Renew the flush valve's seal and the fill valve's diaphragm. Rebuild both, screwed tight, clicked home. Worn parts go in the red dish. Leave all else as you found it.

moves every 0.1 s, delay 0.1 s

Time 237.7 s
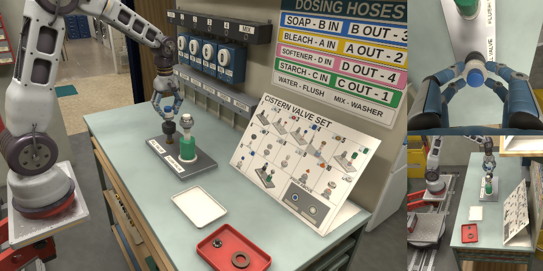C530 R463610503500600500413500452034t519476646i518526646m482525646r482475646e403503444

Ri500501500m500500501r500504500
Rt499505499i500493499m500494499r500506499
R500500500500502500500t499510497i500487496m500488496r500512496
R500500500500513500500m500488496
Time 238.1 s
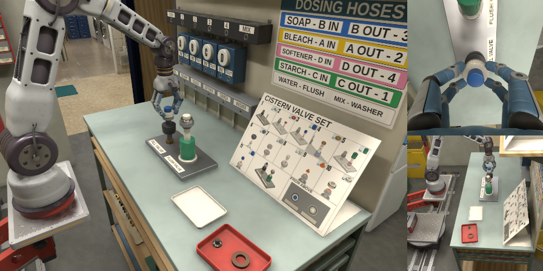C530 R463610503500600500413500451033t519476646i518526647m482524647r482476646e403503444

R500500500500528500500t500510497i500486496m500487496r500513496
R500500500500545500500
R500500500500556500500
R500500500500562500500t500510497i500485496m500487496r500513496
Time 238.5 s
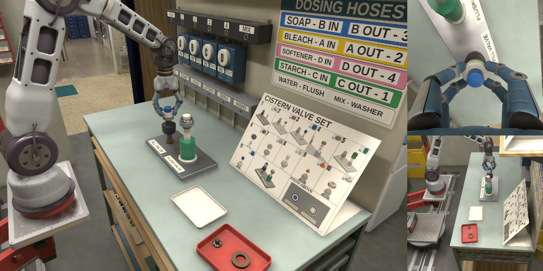C530 R463610503500600500400500493031t519477646i518525646m482523646r482477646e404503444

R499500500500563500500t500512496i500484495m500485495r500515495
R499500500500564500500t500513495i500482494m500483494r500517494
R499500500500564500500t500514495i500481494r500518494
R499500500500564500500
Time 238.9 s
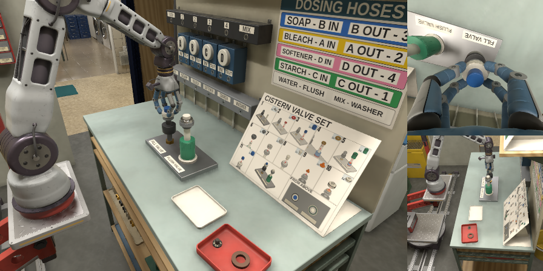C530 R463610503500600500431500572030t519477646i518524646m482522646r482477646e404503444

R499500500500563500500
R499500500500563500500
R499500501500564500500
R499500501500564500500
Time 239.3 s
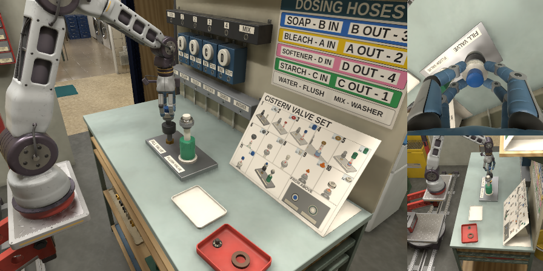C530 R463610503500600500512500599030t519478646i518524646m482522646r482478646e404503444

R499500501500563499500
R499500501500563499500
R499500501500564500500
R499500501501564500500
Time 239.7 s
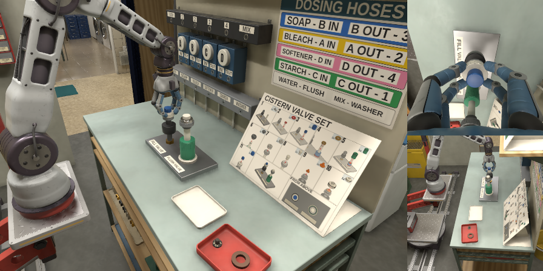C530 R463610502500600500584500554030t519478646i518524646m482522646r482478646e404503444

R500500502500564499500
R500499502500563499500
R500500502500563500500
R500500502501564499500
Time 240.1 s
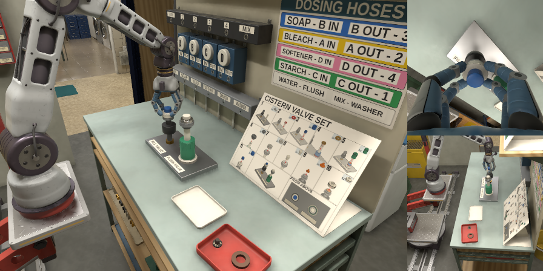C530 R463610502500600500595500470030t519478646i518524646m482522646r482478646e404503444

R500500502500564499500
R501499502500563499500
R501500501500563500500t499510497i500485495m500488496r500513496
R501500501500564499500t500503499i500495499m500496499r500504499
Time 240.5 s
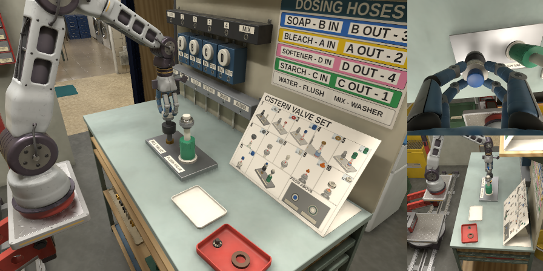C530 R463610503500600500537500407030t519478646i518524646m482522646r482478646e403503444

R501499501500562499500t500499500i500501500m500501500r500499500
R501500501500552499500
R501500500500538500500t500499500r500499500
R500500500500510500500t500499500i500500499m500500499r500499500
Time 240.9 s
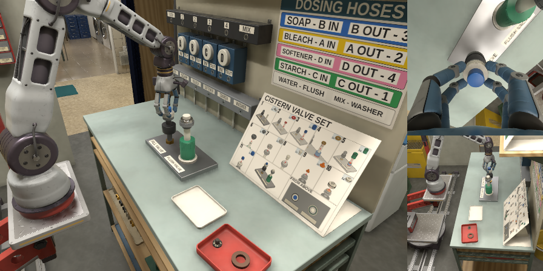C530 R463610503500600500461500408034t519476646i518526647m482525646r482476646e403503444

R500500500500483500500t500497500i500502500m500501500r500497500
R500500500500460500500t500494500i500506500m500505500r500493500
R500500500500447500500t499494500i500506500m500507500
R500500500500441501500i500504500m500507500
